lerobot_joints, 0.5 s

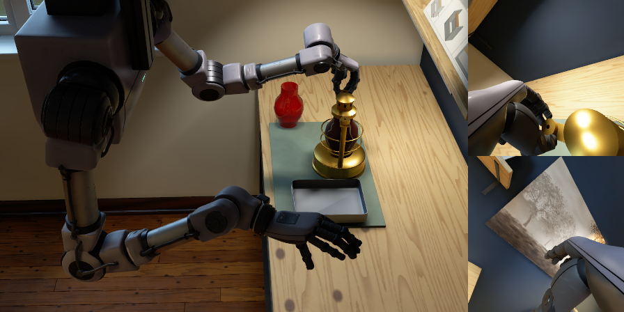R joints -11 2 130 156 42 -163, 505 -221 301, 65 -25 -72, 72 -12 69, 96, tips 15 -12 123, 26 105 124, 5 106 125, -16 106 122, -40 102 103. L joints 20 25 90 1 -81 39, 552 497 233, 0 0 -100, -75 -67 1, 23, tips 13 -28 124, 22 -67 125, 5 -64 125, -11 -40 61, -27 -38 55. Torso joints 571. Base. Camera 430 -1086 1230, -10 78 -62, 99 11 -2
{"right_j1.pos": -11.0, "right_j2.pos": 2.3, "right_j3.pos": 130.4, "right_j4.pos": 155.9, "right_j5.pos": 42.2, "right_j6.pos": -162.6, "right_grip.pos": 100, "right_thumb_x.pos": 15.0, "right_thumb_y.pos": -12.0, "right_thumb_z.pos": 123.1, "right_index_x.pos": 25.9, "right_index_y.pos": 105.4, "right_index_z.pos": 124.4, "right_middle_x.pos": 5.0, "right_middle_y.pos": 106.3, "right_middle_z.pos": 125.3, "right_ring_x.pos": -16.1, "right_ring_y.pos": 106.2, "right_ring_z.pos": 121.7, "right_little_x.pos": -39.7, "right_little_y.pos": 102.0, "right_little_z.pos": 103.2, "left_j1.pos": 19.5, "left_j2.pos": 25.0, "left_j3.pos": 89.5, "left_j4.pos": 1.3, "left_j5.pos": -80.8, "left_j6.pos": 39.4, "left_grip.pos": 24, "left_thumb_x.pos": 13.1, "left_thumb_y.pos": -27.8, "left_thumb_z.pos": 124.3, "left_index_x.pos": 22.3, "left_index_y.pos": -66.9, "left_index_z.pos": 124.7, "left_middle_x.pos": 5.0, "left_middle_y.pos": -64.2, "left_middle_z.pos": 124.6, "left_ring_x.pos": -11.4, "left_ring_y.pos": -40.1, "left_ring_z.pos": 60.9, "left_little_x.pos": -27.2, "left_little_y.pos": -38.0, "left_little_z.pos": 55.5, "t1.pos": 571.5, "forward.pos": 0.0, "left.pos": 0.0, "turn_left.pos": 0.0}

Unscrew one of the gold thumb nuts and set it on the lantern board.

{"right_j1.pos": -10.9, "right_j2.pos": 2.4, "right_j3.pos": 130.4, "right_j4.pos": 155.9, "right_j5.pos": 42.3, "right_j6.pos": -162.5, "right_grip.pos": 100, "right_thumb_x.pos": 15.0, "right_thumb_y.pos": -12.0, "right_thumb_z.pos": 123.1, "right_index_x.pos": 25.9, "right_index_y.pos": 105.4, "right_index_z.pos": 124.4, "right_middle_x.pos": 5.0, "right_middle_y.pos": 106.3, "right_middle_z.pos": 125.3, "right_ring_x.pos": -16.1, "right_ring_y.pos": 106.2, "right_ring_z.pos": 121.8, "right_little_x.pos": -39.7, "right_little_y.pos": 102.0, "right_little_z.pos": 103.2, "left_j1.pos": 20.5, "left_j2.pos": 41.2, "left_j3.pos": 84.2, "left_j4.pos": 56.4, "left_j5.pos": -72.9, "left_j6.pos": -26.8, "left_grip.pos": 27, "left_thumb_x.pos": 13.5, "left_thumb_y.pos": -26.9, "left_thumb_z.pos": 124.3, "left_index_x.pos": 22.3, "left_index_y.pos": -68.4, "left_index_z.pos": 124.7, "left_middle_x.pos": 5.0, "left_middle_y.pos": -65.7, "left_middle_z.pos": 124.6, "left_ring_x.pos": -11.4, "left_ring_y.pos": -40.1, "left_ring_z.pos": 61.0, "left_little_x.pos": -27.2, "left_little_y.pos": -38.0, "left_little_z.pos": 55.6, "t1.pos": 571.4, "forward.pos": 0.1, "left.pos": 0.1, "turn_left.pos": 0.0}
